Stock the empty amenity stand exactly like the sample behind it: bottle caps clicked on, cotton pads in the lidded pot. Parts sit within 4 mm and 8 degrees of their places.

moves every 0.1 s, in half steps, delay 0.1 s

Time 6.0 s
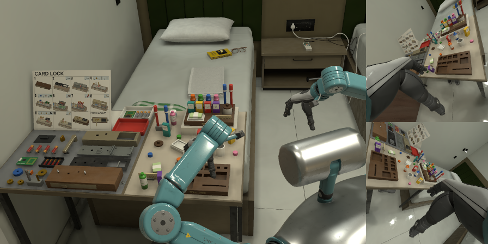C534 R587692536500600500444500583096t515488623i521606624m504606625e664678530 L498694487500600500556500417096t515512623i521394624m504394625e470675413

hold
R500498500 L500496500
R501490498e496498504 L501490498e499500506
R502478496e492494507 L502480496e498496508
R502470496502500501500e492484503 L502470496502500501500e501486507
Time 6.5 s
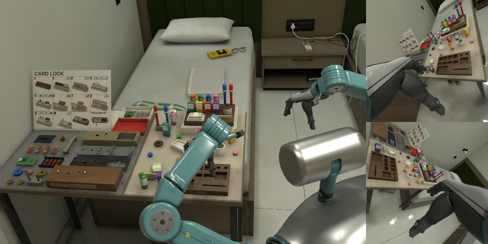C534 R587689535500600500444500583096t515488623i521606624m504606625e663677530 L498692487500600500556500417096t515512623i521394624m504394625e470675414

R501464498e494476499 L503462499e504478504
R501456498e492470498 L501456498e508472506
R501448498e490464497 L501448498e511468505
R501446498e492462494 L501446498e512464504
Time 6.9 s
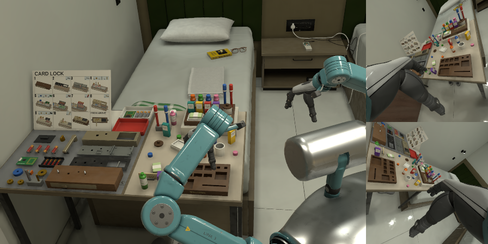C534 R588679535500600501444499583096t515488623i521606624m504606625e661671530 L499682486500600501556501417096t515512623i521394624m504394625e472669415

R500456500e496466494 L500456500e511468501
R500466500e498470495 L499466502e507472499
R500464500e498468495 L500464500e508468497
R500458500e499464493 L501458498e508464497
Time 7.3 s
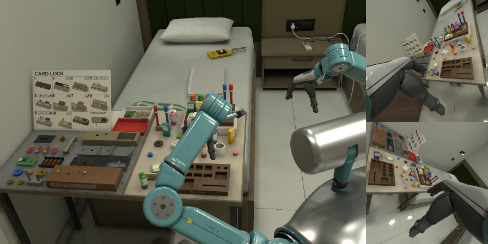C534 R588671535500600501444499583096t515488623i521606624m504606625e660664528 L499673486500600501555501417096t515512623i521394624m504394625e474662415

R500456500e500462491 L500456500e510464498
R500460500e499466493 L499460502e510466498
R500462500e498468495 L500462500e508468497
R500458500e499464493 L500458500e508464497
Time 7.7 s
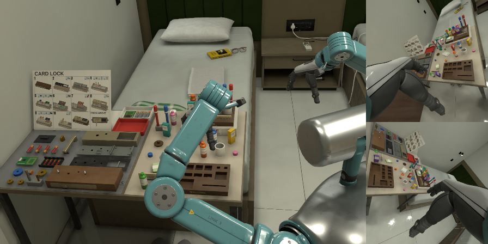C534 R588660535500600501444499583096t515488623i521606624m504606625e660656527 L499663486500600501556501417096t515512623i521394624m504394625e476654415

R500456500e500460491 L500456500e510462498
R500458500e500462491 L500458500e510464498
R499464502e499468493 L499466502e508468497
R499466502e498470495 L499466502e507470499
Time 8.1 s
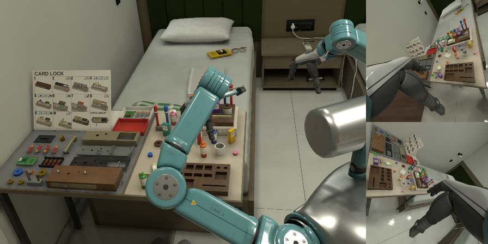C534 R588653535500600501444499583096t515488623i521606624m504606625e659648525 L499655486500600501556501417096t515512623i521394624m504394625e478647414

R500460500e496466494 L500460500e509466500
R500460500e496464494 L500458500e510464498
R500464500e498466495 L500464500e507468499
R499460502e496464494 L499460502e509464500
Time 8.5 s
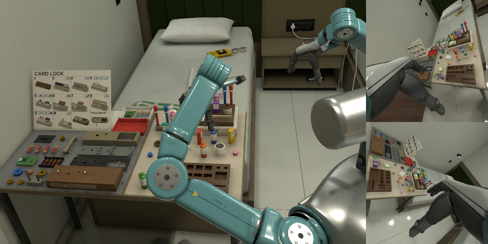C534 R588645535500600501444499583096t515488623i521606624m504606625e659641524 L499647486500600501556501417096t515512623i521394624m504394625e479640414

R499458502e496462494 L499458502e509464500
R500458500e496462494 L500458500e509464500
R499460502e496464494 L500460500e509464500
R499464502e496468496 L499464502e508468502
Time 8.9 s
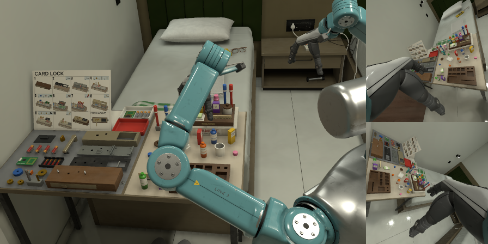C534 R588636535500600501444499583096t515488623i521606624m504606625e658633522 L498638486500600501556501417096t515512623i521394624m504394625e481632414

R499464502e496468496 L499464502e507470504
R499460502e493466496 L499460502e507468504
R500462500e493468496 L500464500e507468504
R498470499498500499500e495472497 L499470502e505474503
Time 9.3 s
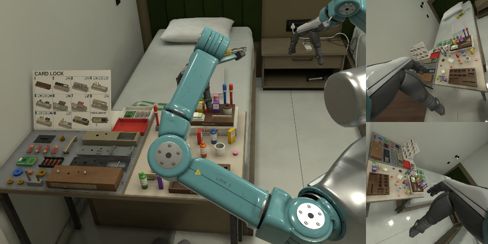C534 R588627535500600501444499583096t515488623i521606624m504606625e657626522 L498629487500600501556501417096t515512623i521394624m504394625e483625415

R497478501e494480499 L499478502498500499500e504482504
R498488504e493494501 L499488502e503494508
Re494504504 Le503506508
hold
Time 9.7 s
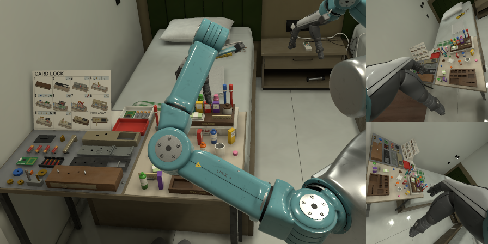C534 R587625536500600500444500583096t515488623i521606624m504606625e656624522 L498627487500600500556500417096t515512623i521394624m504394625e484624416

hold
hold
hold
B500499501
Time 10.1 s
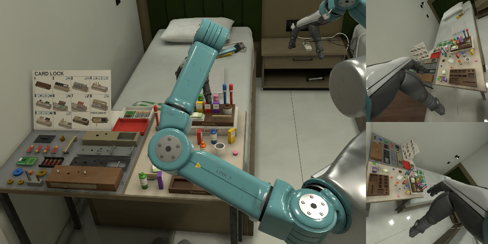C534 R587625536500600500444500583096t515488623i521606624m504606625e655624522 L498627487500600500556500417096t515512623i521394624m504394625e484624416

B502496505
B504491512
B506485521
B509479529
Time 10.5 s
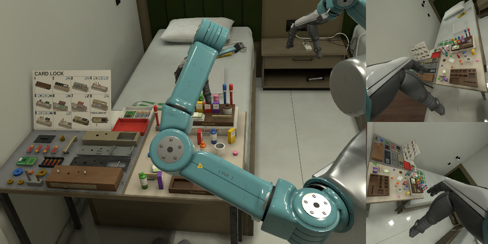C534 R585625538500600500441500581096t515488623i521606624m504606625e653624527 L497627486500600500558500419096t515512623i521394624m504394625e485624415

B512474536
B514469543
B516464550
L499500502 B518460556
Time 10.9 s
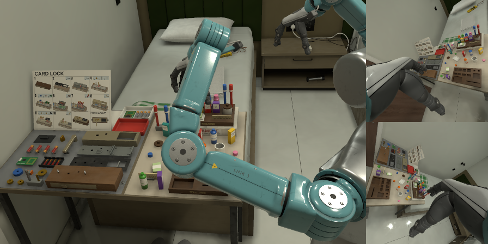C534 R575625547500600500431500573096t515488623i521606624m504606625e645624545 L495627484500600500568500427096t515512623i521394624m504394625e493624412

B521457561
B523453566
B524450571
B526447574
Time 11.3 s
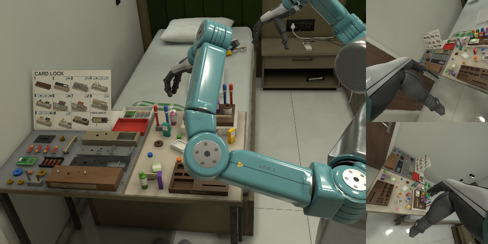C534 R558625558500600500418500558096t515488623i521606624m504606625e627624570 L492627481500600500582500442096t515512623i521394624m504394625e504624410

B527445577
B528444580
B528443582
B529442582
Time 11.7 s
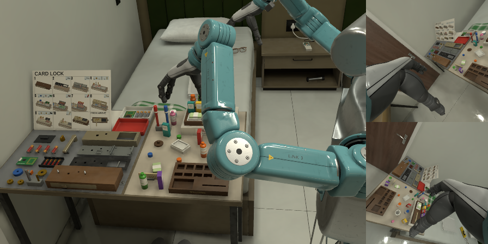C534 R535625567500600500407500536096t515488623i521606624m504606625e599624594 L490627476500600500593500464096t515512623i521394624m504394625e519624410

B529442582
B528443581
R498500499 B528444579
B527445577
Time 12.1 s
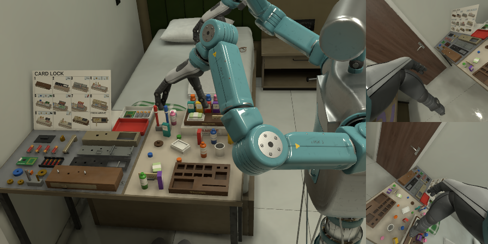C534 R510625570500600500401500512096t515488623i521606624m504606625e565624612 L489627470500600500599500488096t515512623i521394624m504394625e533624413

B526448574
B524451570
B522453566
B520457561
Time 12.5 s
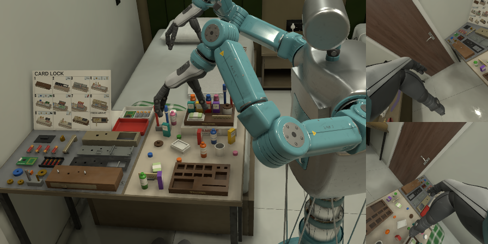C534 R488625567500600500400500490096t515488623i521606624m504606625e532624620 L489627465500600500600500510096t515512623i521394624m504394625e544624419

B518461555
B516465548
B514470542
B511475535
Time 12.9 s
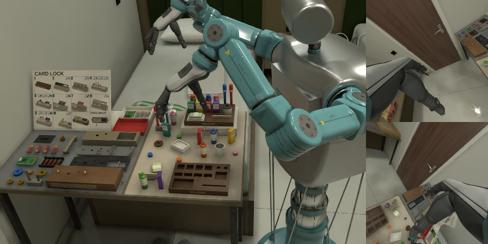C534 R473625562500600500403500475096t515488623i521606624m504606625e509624622 L490627462500600500597500525096t515512623i521394624m504394625e552624425

B508480527
B506486520
B504492512
hold
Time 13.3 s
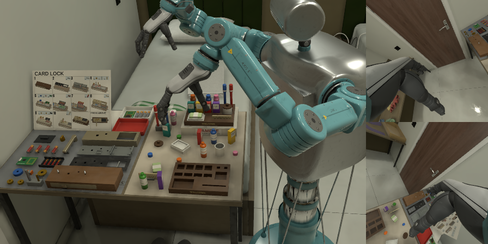C534 R467625560500600500405500469096t515488623i521606624m504606625e499624621 L490627461500600500595500531096t515512623i521394624m504394625e554624427

hold
hold
hold
hold
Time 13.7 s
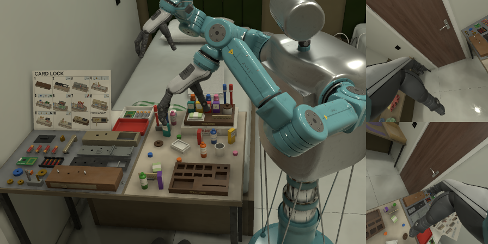C534 R467625559500600500405500469096t515488623i521606624m504606625e499624621 L490627460500600500595500531096t515512623i521394624m504394625e554624427

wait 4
Ri501500500
Ri502500500m501500500
Rm502500500
Rm502500500
hold
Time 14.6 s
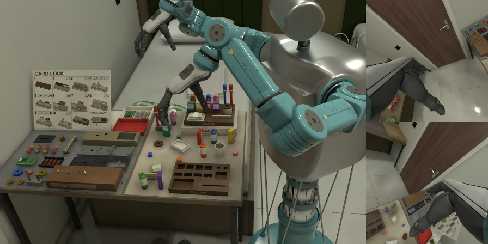C534 R467625559500600500405500469096t515488623i523606624m506606625e499624621 L490627460500600500595500531096t515512623i521394624m504394625e554624427

Ri501500500
hold
Ri500498501
R501506503t500505501i500491501m500494500 L503506499
R502516505t500511501i500486501m500488500e504504515 L509514495e512506488
R502534510t500511501i500488500m500488500e511508532 L518530491500504500500e529508472
R504554515500498500500t500513500i500490500m500488500e518512549 L527544486500508500500e549508460
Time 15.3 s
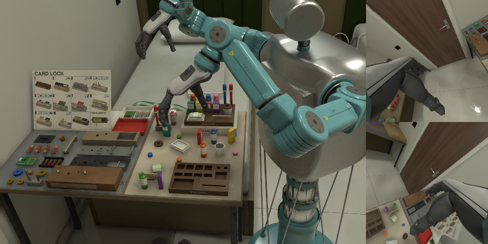C534 R467627560500600500405500469085t515496624i524594626m506598625e500625625 L491629460500600500595500531096t515512623i521394624m504394625e557625425

R505576522500494500500t500512500i500496500m500488500e523528561 L536560482500518500500e558522451
R506592528500492500500t500505500i500496500m500495500e524546563 L541568480500526500500
R507600530500490500500t500505500i500496500m500495500e527554563 L544572479501534498500
R507604530498486499500t500505500i500498500m500498500 L544572479501538498500
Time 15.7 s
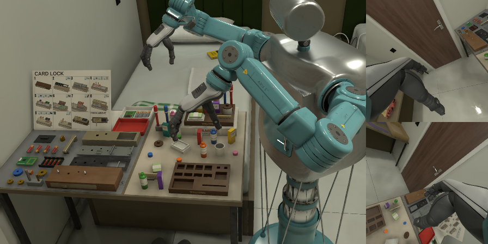C534 R469644565500600500406500465065t515507624i524587626m506587625e506634638 L499642456500600499599500516096t515512623i521394624m504394625e570632414

R507606530499484497500t500514499i500494500m500494499 L542572478502540501500
R506604532500484500500t500502500i500499500m500498500 L542572478500540500500
R506604532500484500500t500497500m501500500 L542572478501538498500
R507604530500484500500 L542572478501538498500
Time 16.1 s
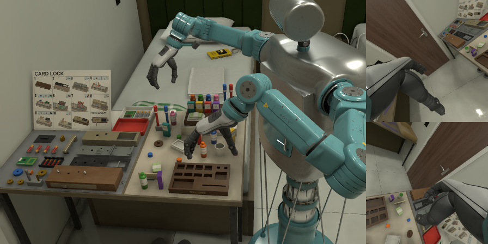C534 R470666572500600500411500454053t515515624i524583626m506582625e515644650 L508658452500600499599500487096t515512623i521394624m504394625e585643407

R507606530500484500500m500501500 L542572478500540500500
R507604530500484500500t500499500 L542572478500540500500
R506604532500486500500 L544572479501538498500
R506604532500486500500 L542572478501538498500
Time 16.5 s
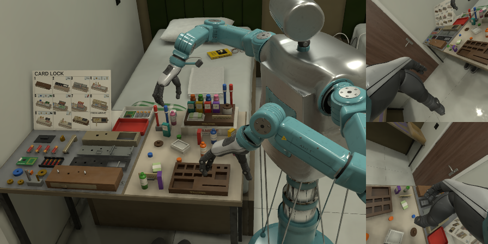C534 R471689578500600500417500444059t515510624i524584626m506584625e525649658 L517673447500600500591500459096t515512623i521394624m504394625e601648405

R506606532500484500500 L542572478500538500500
R505606531500484500500 L542572478500536500500
R505604529500484500500 L541570480500530500500
R507604530500484500500 L536564482500520500500
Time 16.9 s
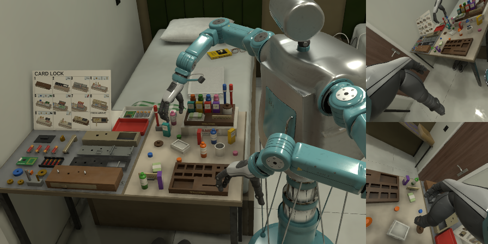C534 R473714586500600500425500434059t515510624i524584626m506584625e530651661 L528691442500600500576500434096t515512623i521394624m504394625e612649405

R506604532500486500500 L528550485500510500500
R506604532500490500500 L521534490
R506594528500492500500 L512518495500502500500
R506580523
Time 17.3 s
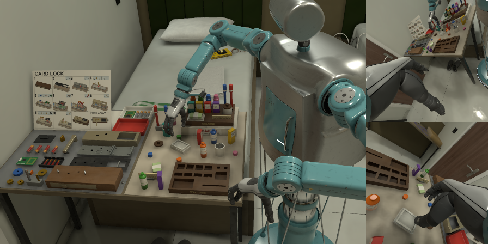C534 R474734591500600500431500428059t515510624i524584626m506584625e531655660 L532698440500600500572500431096t515512623i521394624m504394625e617648406

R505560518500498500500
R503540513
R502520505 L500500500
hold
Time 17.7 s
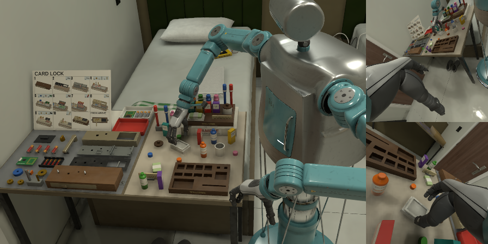C534 R475745595500600500432500427059t515510624i524584626m506584625e530658659 L532699440500600500572500431096t515512623i521394624m504394625e617648406

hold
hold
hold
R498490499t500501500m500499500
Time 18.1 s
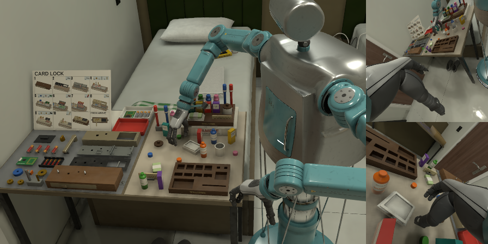C534 R475745595500600500432500427059t515510624i524584626m506584625e530658659 L532699440500600500572500431096t515512623i521394624m504394625e617648406

R497480501t500507500i500494500m500493500
R495462506t500512500i500489500m500488500
R489448517t500512500i500488500m500488500
R476440535500496500500t500501500i500499500m500499500
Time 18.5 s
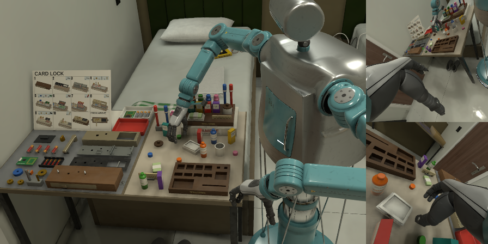C534 R474740596500600500432500427043t515518624i524576626m506575625e532655661 L532699440500600500572500431096t515512623i521394624m504394625e617648406

R464440554500494500500t500507499i500496499m500497499
R456442567500494500500t499500500i500496500m500498500
R450448574500494500500t500503500m500495500
R449454575500492500500t500504500i500498500m500498500
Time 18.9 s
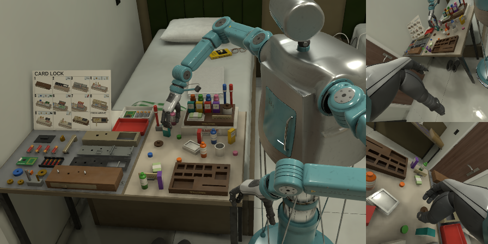C534 R466727608500600500434500425033t515523624i524571625m506571625e535650663 L532699440500600500572500431096t515512623i521394624m504394625e617648406

R448460577498490499500t502517496i499493498m500493498
R446466578500492500500t500501500i500498500m500499500
R447474576500492500500i500501501m500501501
R455484569i501503501
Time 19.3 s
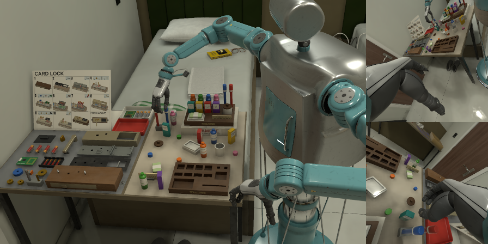C534 R455719624500600500439500421021t516530623i523566625m506567624e533650662 L532699440500600500572500431096t515512623i521394624m504394625e617648406

R463492557500496500500e474506485
R474502539
R485506522502500501500
R496508509
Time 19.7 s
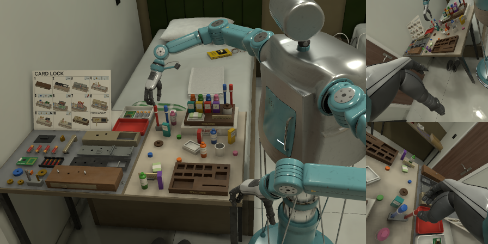C534 R448718635500600499441500419029t515525624i524569626m506569625e528652659 L532699440500600500572500431096t515512623i521394624m504394625e617648406

hold
R500502500
hold
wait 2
R500510500
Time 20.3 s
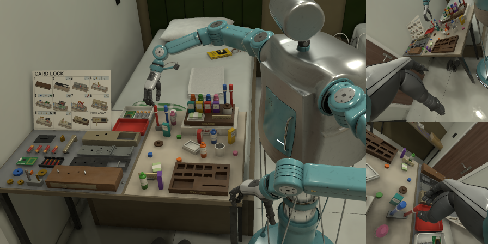C534 R448719636500600500441500419029t515525624i524569626m506569625e528652659 L532699440500600500572500431096t515512623i521394624m504394625e617648406

R500522500
R498534499
R498540499t500503500i500497500m500497500
R501536498t500505500i500494500m500495500
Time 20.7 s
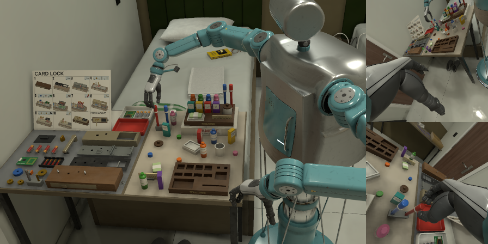C534 R448724635500600500441500419029t515525624i524569626m506569625e526654658 L532699440500600500572500431096t515512623i521394624m504394625e617648406

R500528500t500505500m500495500
Rt500504500i500494500m500495500
R500504500t500504500i500494500m500495500
Rt500504500i500494500m500495500
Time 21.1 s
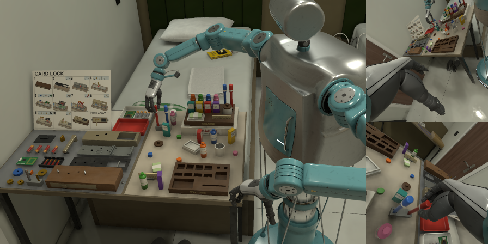C534 R448729635500600500441500419017t515530624i524562626m506563626e526656657 L532699440500600500572500431096t515512623i521394624m504394625e617648406

Rt500504500i500494500m500494500
Rt500499500i499499500m500494500
Rt500501499i499498499m500499499
Rt501506498i499496498m500499498
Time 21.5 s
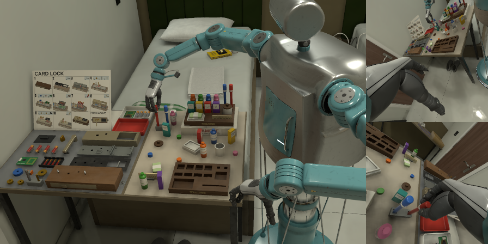C534 R448729635500600500441500419012t515530625i524558626m506557626e526656657 L532699440500600500572500431096t515512623i521394624m504394625e617648406

R500492500i500496499m500500499
R500478500
R500456500
R502438496m500498499
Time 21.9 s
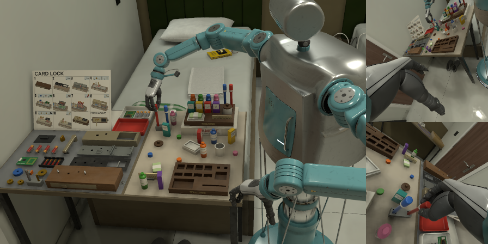C534 R448726635500600500441500419011t515531624i525557626m506558625e527654658 L532699440500600500572500431096t515512623i521394624m504394625e617648406

R511428487500496500500
R521426475497490501500
R537432458497484501500
R550442444496480500500
